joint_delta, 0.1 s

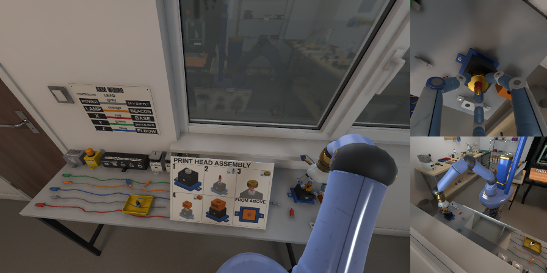R joints 10 45 -10 84 9 52 56, 577 -151 86, 0 1 -100, 19 -98 -1, 29, tips 0 -23 144, 19 11 144, -19 12 144. Torso joints 512. Base. Camera 20 178 765, 72 24 -65, 32 -95 0

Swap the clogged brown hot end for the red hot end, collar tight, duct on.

R451511426497563509760485t500524487i470483478m529481478 B500500500
